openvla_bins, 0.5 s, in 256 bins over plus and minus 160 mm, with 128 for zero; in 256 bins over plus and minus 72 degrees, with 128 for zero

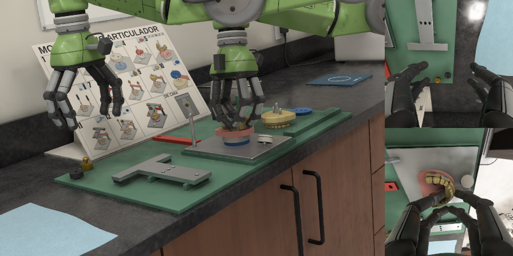R 89 -13 1015, 6 100 7, 73 0 -69, 13, tips 19 -12 146, 18 17 146, -18 5 146, -18 -7 146. L -188 -24 919, 13 96 25, -66 27 -70, 80, tips 18 48 147, 18 -48 147, -18 -48 147, -18 48 146. Base. Camera 327, -13 -96 -25

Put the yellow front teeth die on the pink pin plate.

128 128 128 128 128 128 38 128 121 129 128 138 131 128 136 131 128 120 131 128 128 128 128 128 128 163 128 128 128 128 128 128 128 128 128 128 128 128 128 128 128
